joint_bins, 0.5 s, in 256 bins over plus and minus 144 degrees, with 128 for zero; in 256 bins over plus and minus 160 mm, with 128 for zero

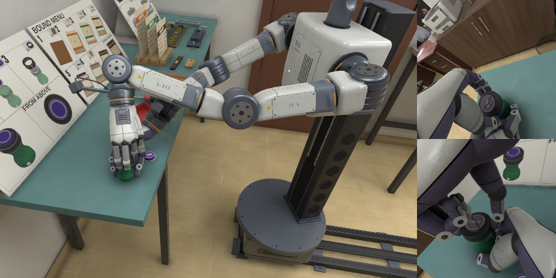R joints 64 -6 -66 55 28 -43 93, 710 206 14, 14 72 -67, 98 -20 0, 24, tips 14 20 124, 14 73 125, 6 45 63, -10 43 56, -22 41 51. L joints 75 -6 -18 34 -22 -115 94, 711 211 72, 0 0 -100, 5 -100 0, 45, tips 15 -15 124, 24 -76 125, 6 -75 125, -10 -43 56, -22 -41 51. Torso joints 606. Base. Camera 649 791 599, -21 -75 -63, -97 22 7

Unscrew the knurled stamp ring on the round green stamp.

128 128 128 128 128 128 128 25 128 128 128 128 128 128 128 128 128 128 128 128 128 128 128 127 129 127 131 128 128 126 146 126 145 130 129 118 129 128 119 129 128 128 128 128 128 128 128 128 128 128
